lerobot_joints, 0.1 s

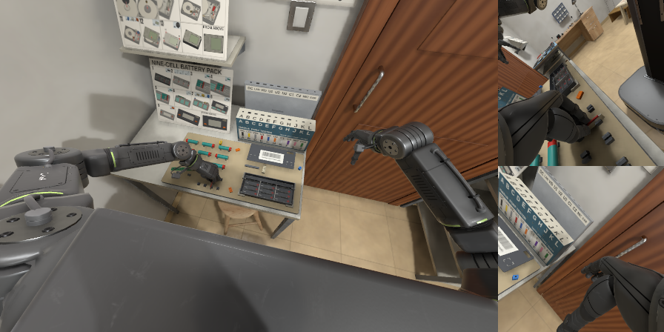R joints 28 52 -32 112 41 -71 30, 527 -263 215, 0 0 -100, 99 14 0, 81, tips 13 -10 103, 18 89 104, 3 89 105, -11 90 102, -24 88 86. L joints 44 60 -84 93 108 -42 -83, 384 235 32, 0 0 -100, 3 100 0, 0, tips 13 -35 104, 20 -44 106, 5 -45 105, -8 -34 53, -17 -33 47. Torso joints 842. Base. Head 12 60. Camera 119 14 695, 49 10 -87, 21 -98 0
{"right_j1.pos": 28.3, "right_j2.pos": 52.0, "right_j3.pos": -31.5, "right_j4.pos": 111.7, "right_j5.pos": 41.5, "right_j6.pos": -71.3, "right_j7.pos": 30.0, "right_grip.pos": 100, "right_thumb_x.pos": 12.6, "right_thumb_y.pos": -10.3, "right_thumb_z.pos": 103.3, "right_index_x.pos": 17.7, "right_index_y.pos": 89.0, "right_index_z.pos": 104.3, "right_middle_x.pos": 3.3, "right_middle_y.pos": 89.5, "right_middle_z.pos": 105.3, "right_ring_x.pos": -10.5, "right_ring_y.pos": 89.9, "right_ring_z.pos": 102.2, "right_little_x.pos": -23.7, "right_little_y.pos": 87.8, "right_little_z.pos": 85.8, "left_j1.pos": 44.0, "left_j2.pos": 60.2, "left_j3.pos": -84.1, "left_j4.pos": 92.7, "left_j5.pos": 107.9, "left_j6.pos": -42.5, "left_j7.pos": -82.6, "left_grip.pos": 0, "left_thumb_x.pos": 12.7, "left_thumb_y.pos": -34.7, "left_thumb_z.pos": 104.2, "left_index_x.pos": 20.1, "left_index_y.pos": -44.4, "left_index_z.pos": 105.9, "left_middle_x.pos": 4.6, "left_middle_y.pos": -44.7, "left_middle_z.pos": 104.8, "left_ring_x.pos": -8.0, "left_ring_y.pos": -34.0, "left_ring_z.pos": 52.5, "left_little_x.pos": -17.5, "left_little_y.pos": -32.8, "left_little_z.pos": 47.3, "t1.pos": 842.0, "forward.pos": 0.0, "left.pos": 0.0, "turn_left.pos": 0.0, "pan.pos": 12.1, "tilt.pos": 59.9}

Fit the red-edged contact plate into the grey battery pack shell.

{"right_j1.pos": 28.3, "right_j2.pos": 52.0, "right_j3.pos": -31.6, "right_j4.pos": 111.7, "right_j5.pos": 41.5, "right_j6.pos": -71.3, "right_j7.pos": 30.0, "right_grip.pos": 100, "right_thumb_x.pos": 12.5, "right_thumb_y.pos": -10.3, "right_thumb_z.pos": 103.3, "right_index_x.pos": 17.8, "right_index_y.pos": 89.0, "right_index_z.pos": 104.3, "right_middle_x.pos": 3.3, "right_middle_y.pos": 89.5, "right_middle_z.pos": 105.3, "right_ring_x.pos": -10.6, "right_ring_y.pos": 89.9, "right_ring_z.pos": 102.2, "right_little_x.pos": -23.7, "right_little_y.pos": 87.8, "right_little_z.pos": 85.8, "left_j1.pos": 44.2, "left_j2.pos": 60.5, "left_j3.pos": -84.1, "left_j4.pos": 93.1, "left_j5.pos": 107.8, "left_j6.pos": -42.6, "left_j7.pos": -82.2, "left_grip.pos": 0, "left_thumb_x.pos": 14.4, "left_thumb_y.pos": -49.1, "left_thumb_z.pos": 98.3, "left_index_x.pos": 17.9, "left_index_y.pos": -35.2, "left_index_z.pos": 102.1, "left_middle_x.pos": 4.4, "left_middle_y.pos": -38.8, "left_middle_z.pos": 101.7, "left_ring_x.pos": -8.0, "left_ring_y.pos": -34.0, "left_ring_z.pos": 50.7, "left_little_x.pos": -17.3, "left_little_y.pos": -33.0, "left_little_z.pos": 44.9, "t1.pos": 842.0, "forward.pos": 0.0, "left.pos": 0.0, "turn_left.pos": 0.0, "pan.pos": 12.0, "tilt.pos": 59.9}
